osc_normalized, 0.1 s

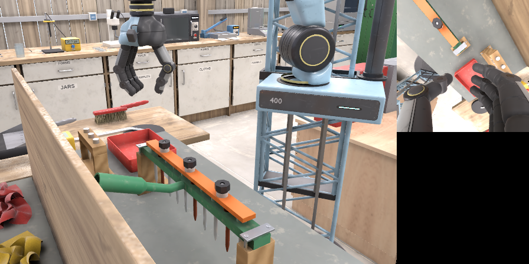R 420 -356 274, 0 0 -100, 22 -98 0, 41, tips 0 -35 176, 30 29 178, 0 29 178, -30 29 178. Camera 1210 144 495, -85 -38 -36, -40 92 -1

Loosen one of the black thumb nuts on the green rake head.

[0.042, 0.042, -0.011, -0.002, 0.008, -0.214, 0.48, 0.000, 0.021, -0.002, 0.000, 0.000, 0.000, 0.000, 0.000, 0.000, 0.000, 0.000, 0.000]
